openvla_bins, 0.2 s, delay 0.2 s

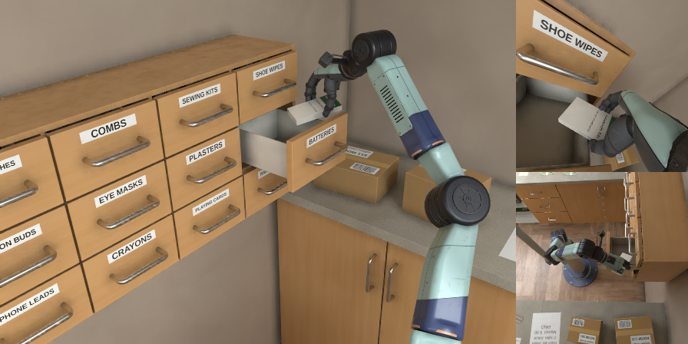R 157 -174 1286, -18 80 58, -44 -59 68, 57, tips 15 11 124, 23 84 125, 6 82 125, -10 42 56, -22 41 51. Camera 1785, -4 -89 -46

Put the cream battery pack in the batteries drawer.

113 140 122 134 136 128 112 128 128 128 128 128 128 128 128 128 128 128 128 128 128 128
